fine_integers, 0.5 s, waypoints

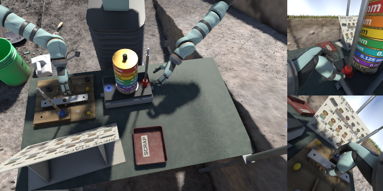R 453 -222 822, 13 5 -99, 99 3 13, 52, tips 13 7 105, 17 71 105, 3 72 105. L 416 196 852, -3 -71 -71, -100 4 0, 49, tips 12 -9 104, 18 -71 105, 3 -70 105. Base. Camera 900 89 1587, -46 6 -89, 4 100 4
45299,-22179,82232,21366,22129,1949,5153,1268,737,10453,1742,7144,10547,349,7157,10524,41612,19645,85176,17201,-17902,7135,4939,1236,-853,10420,1796,-7063,10528,334,-7042,10492,0,0,0

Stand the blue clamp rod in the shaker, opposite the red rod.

49895,-29477,81382,25588,18497,3030,5434,1269,649,10453,1741,7212,10547,349,7274,10524,41626,19707,85170,17257,-17918,7117,4959,1249,-874,10418,1724,-7056,10528,338,-7032,10497,-1,12,1
